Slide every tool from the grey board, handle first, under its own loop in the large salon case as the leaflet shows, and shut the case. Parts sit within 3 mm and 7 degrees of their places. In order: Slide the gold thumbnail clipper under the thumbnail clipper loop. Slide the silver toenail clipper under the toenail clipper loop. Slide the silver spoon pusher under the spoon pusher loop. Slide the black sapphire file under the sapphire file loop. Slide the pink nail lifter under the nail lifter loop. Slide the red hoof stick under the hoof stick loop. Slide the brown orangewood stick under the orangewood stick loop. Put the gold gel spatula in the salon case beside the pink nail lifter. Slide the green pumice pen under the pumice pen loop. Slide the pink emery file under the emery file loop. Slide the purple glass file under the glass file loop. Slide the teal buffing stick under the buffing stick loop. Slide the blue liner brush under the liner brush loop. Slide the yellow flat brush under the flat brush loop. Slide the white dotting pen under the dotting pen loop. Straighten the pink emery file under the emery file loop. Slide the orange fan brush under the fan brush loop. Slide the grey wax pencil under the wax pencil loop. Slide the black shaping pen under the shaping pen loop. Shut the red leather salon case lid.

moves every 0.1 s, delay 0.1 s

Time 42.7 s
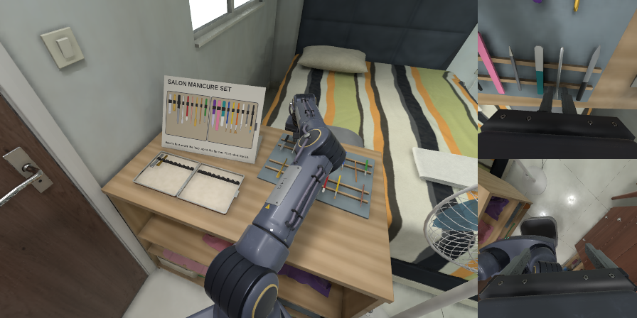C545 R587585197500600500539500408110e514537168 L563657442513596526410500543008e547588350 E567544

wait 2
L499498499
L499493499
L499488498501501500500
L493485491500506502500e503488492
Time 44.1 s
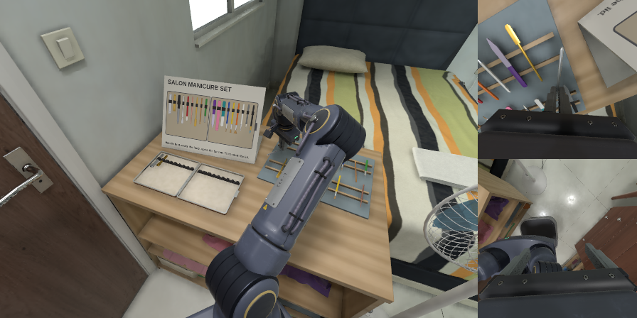C545 R587585197500600500539500408110e514537168 L541650421509598517447490584004e544565338 E567544

L450497468496532506500e477478493
L448498469495533506500e473480496
L447498471495533506500
L445498473495534505500
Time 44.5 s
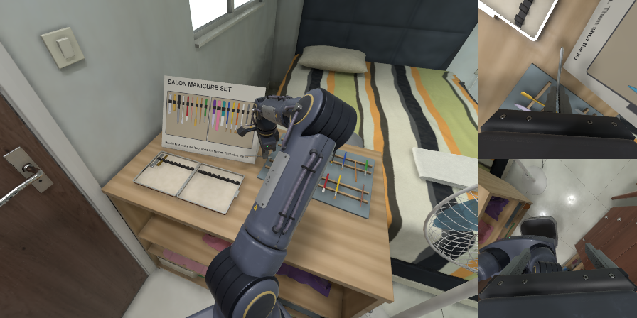C545 R587585197500600500539500408110e515537168 L521649407505600508491492599004e534555335 E567544

L445498476494534504500
L445499478494534504500
L444500479494534503500
L445500481494534502500
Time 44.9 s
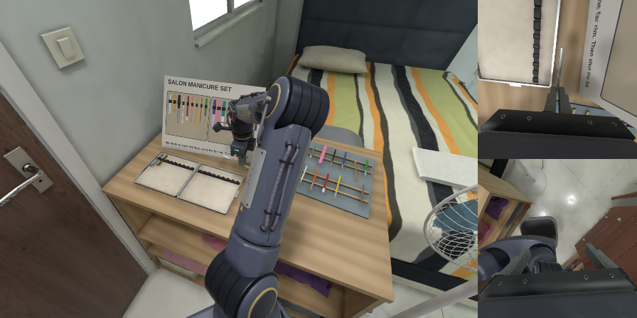C545 R587585197500600500539500408110e515537168 L499649397501600499539500592004e521549335 E567544

L443500483493534501500
L443500486493533500500
L443500488493533500500
L442501490493533499500
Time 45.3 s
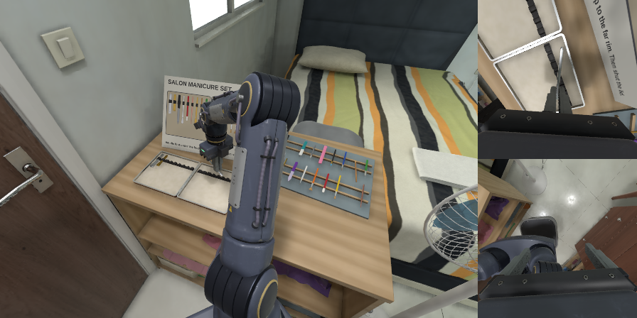C545 R587585197500600500539500408110e515537168 L476649390497599490576508564004e510549338 E567544

L444502491492532498500
L442503494492532498500
L442504496492532497500e478523522
L442504499492531497500
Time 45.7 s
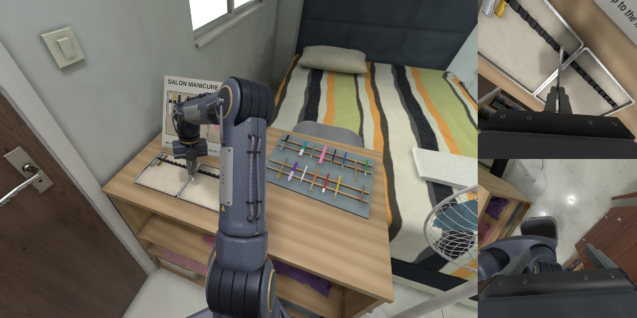C545 R587585197500600500539500408110e515537168 L453650387494598481597511522004e500555345 E567544

L444505501492530496500
L449507503493527496500
L454508504494524496500
L466509504496517497500
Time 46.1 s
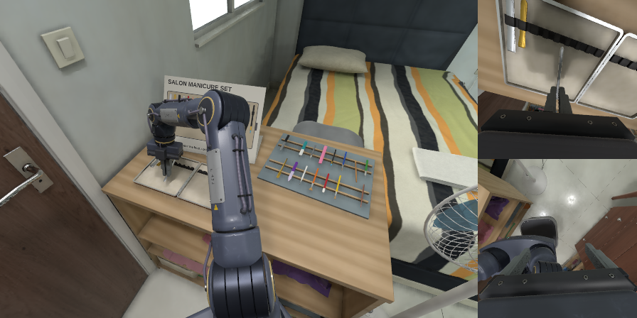C545 R587585197500600500539500408110e515537168 L430652387490596474598505480004e489566353 E567544

L479510503497511498500
L490512502
L497512500
L500507499
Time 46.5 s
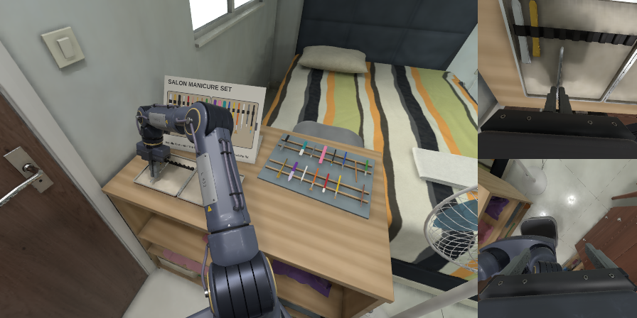C545 R587585196500600500539500408110e515537168 L420657389488595471593500463004e481574357 E567544

L501502499
hold
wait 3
L501499500
hold
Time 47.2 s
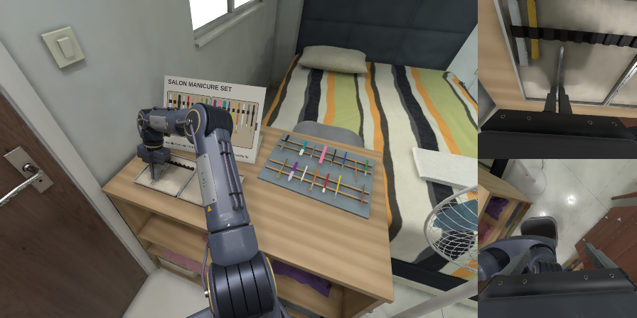C545 R587585196500600500539500408110e515537168 L420659389488595471593500463004e481575357 E567544

hold
hold
L501501500
L501502501
L501502501
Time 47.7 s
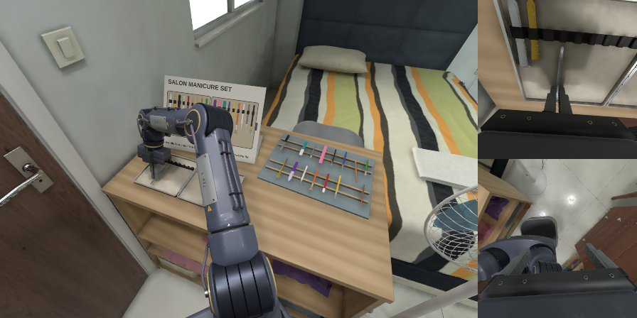C545 R587585196500600500539500408110e515537168 L420659389488595471593500463004e481575357 E567544

L501500501
L502500503
L503500505
L504499508
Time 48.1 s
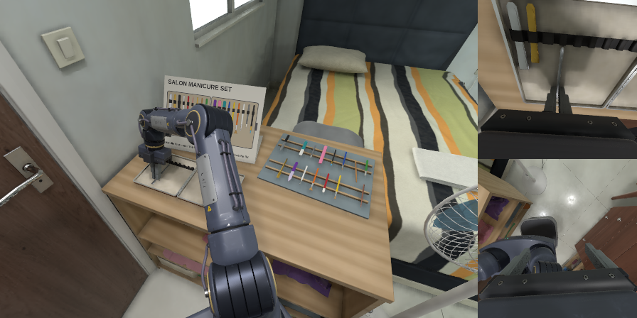C545 R587585197500600500539500408110e515537168 L420660390488595471593500463004e481576358 E567544

L505499511
L506499513
L506499515
L506499513
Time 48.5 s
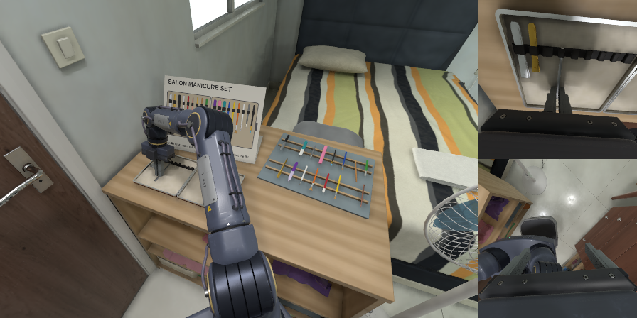C545 R587585196500600500539500408110e515537168 L422660394488595471593500463004e481579359 E567544

L505499511
hold
L501499502
hold
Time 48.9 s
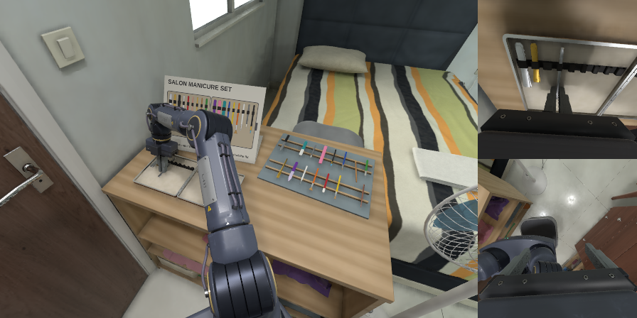C545 R587585196500600500539500408110e515537168 L424660399488595471593500463004e481581360 E567544

hold
L500499499501500500510
L500499499501500500505
hold
hold
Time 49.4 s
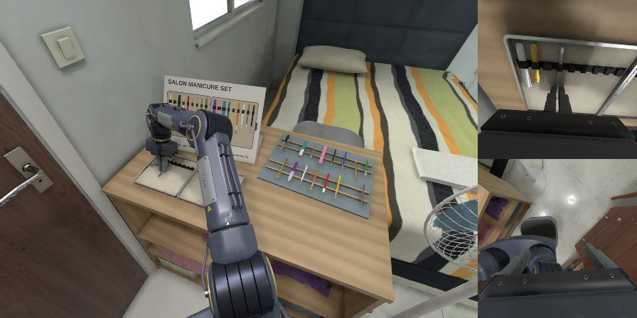C545 R587585196500600500539500408110e515537168 L424660399488595471593500463004e481581360 E567544

hold
hold
L500496499
L500491499
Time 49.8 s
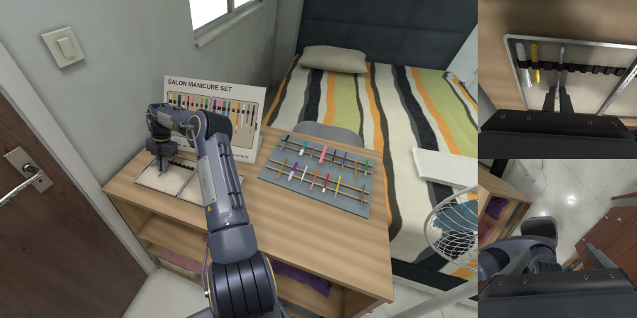C545 R587585196500600500539500408110e515537168 L424660399488595471593500463009e481581360 E567544

L506487497
L515486494501501499500
L528488490503501498500
L540489486505501497500
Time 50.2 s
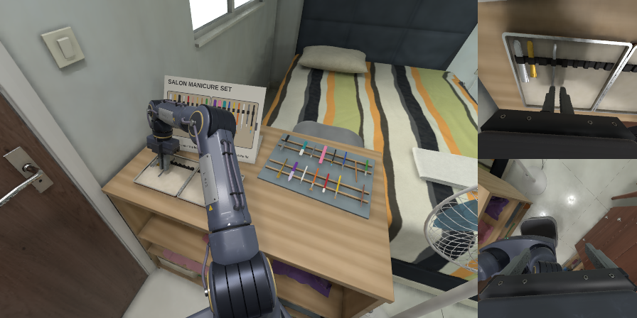C545 R587585196500600500539500408110e515537168 L428656398489596473593500462009e483577359 E567544

L550491486506501497500
L556492487507501496500
L557494491507501496500e524466474
L558495494507501496500
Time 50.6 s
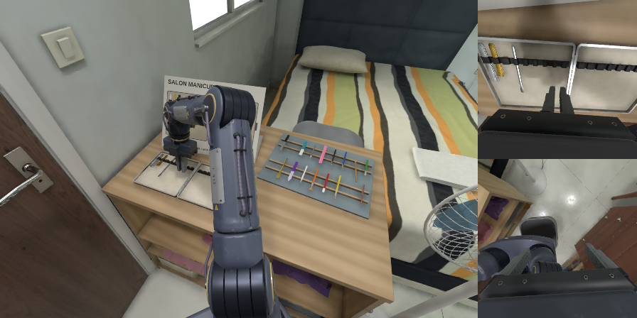C545 R587585197500600500539500408110e515537168 L448653393493598482592499461009e493561350 E567544

L559496498507501496500
L558496500508501496500
L557496504508501496500
L558496507508501496500
